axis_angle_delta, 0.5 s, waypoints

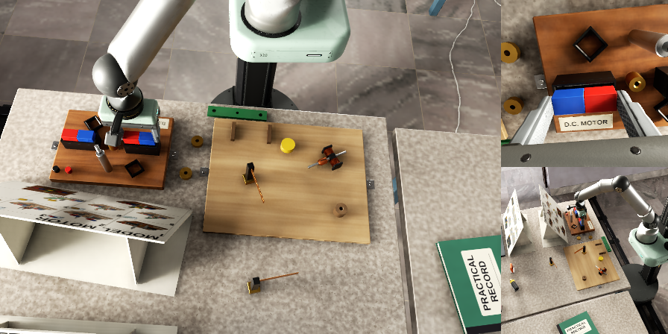R 421 -327 80, -4 1 -100, -10 -100 0, 70. Base. Camera 911 -154 923, -43 8 -90, 5 100 6

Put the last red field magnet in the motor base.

position: 0.0 0.0 -1.0; rotation: 0.43 0.90 -0.05 0.2; gripper: 6.0
base: 0.0 0.0 0.0
